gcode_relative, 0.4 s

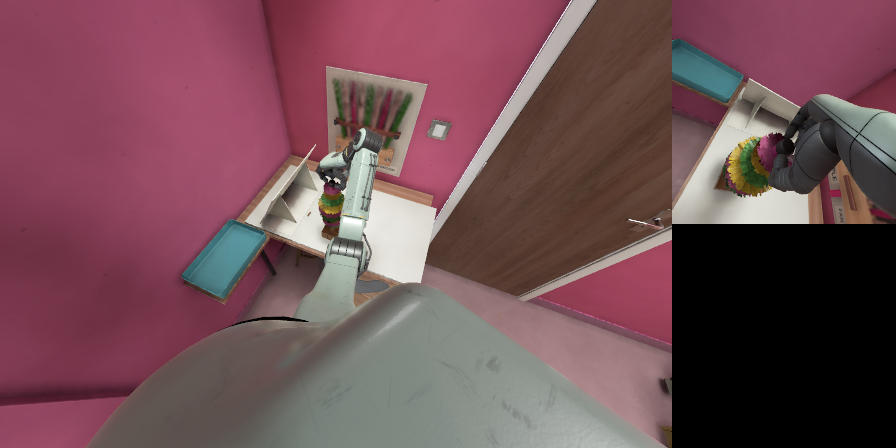R 503 -520 363, 0 -1 -100, 100 8 0, 19, tips 22 30 129, 23 83 131, 8 52 89, -13 49 79. Base. Head -49 55. Camera 77 -54 997, 38 -43 -82, -75 -66 0

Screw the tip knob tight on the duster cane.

G91 G1 X0.7 Y1.3 Z0.2 A-0.1 B-0.1 C27.6 S18.9
